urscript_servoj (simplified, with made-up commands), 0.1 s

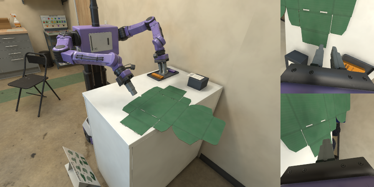R joints 84 27 96 67 42 59 -69, 763 -121 1030, 71 17 -68, 67 15 73, 0. L joints 120 34 50 83 83 74 -58, 638 235 1028, 29 7 -95, -94 -19 -30, 24. Torso joints 782. Base. Camera 1309 -522 1442, -66 54 -52, 61 79 4
right: servoj([1.4591, 0.4628, 1.6811, 1.1729, 0.7344, 1.0272, -1.2089])
right: rq_move(255)
left: servoj([2.0966, 0.5935, 0.8750, 1.4425, 1.4476, 1.2917, -1.0136])
left: rq_move(191)
set_torso([0.782])
set_base([0.000, 0.000, 0.0000])

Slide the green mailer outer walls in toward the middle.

right: servoj([1.4583, 0.4647, 1.6828, 1.1721, 0.7369, 1.0246, -1.2114])
right: rq_move(254)
left: servoj([1.9801, 0.3653, 0.9331, 1.1349, 1.4514, 1.2581, -0.9764])
set_base([0.000, 0.000, 0.0002])
